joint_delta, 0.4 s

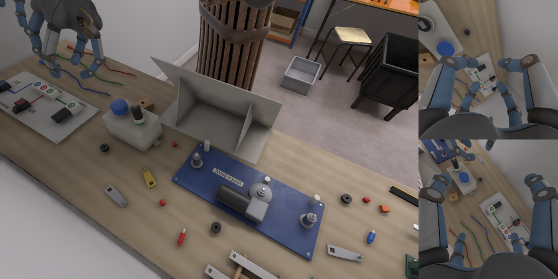R joints -2 2 -6 110 40 -94 62, 567 9 337, 12 66 -74, 75 -55 -37, 195, tips 0 -110 179, 109 0 179, 0 109 179, -109 0 179. L joints -37 -18 32 127 3 -84 -111, 541 261 305, 47 2 -88, 45 85 26, 68, tips 0 44 179, 44 0 179, -1 -44 178, -44 0 179. Torso joints 681. Base. Camera 430 844 644, -29 -51 -81, -90 44 4

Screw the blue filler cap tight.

R500500500501500500500500m500500500 L501521513514496499484501t500500500i500500500m500500500r501500500 B500500500
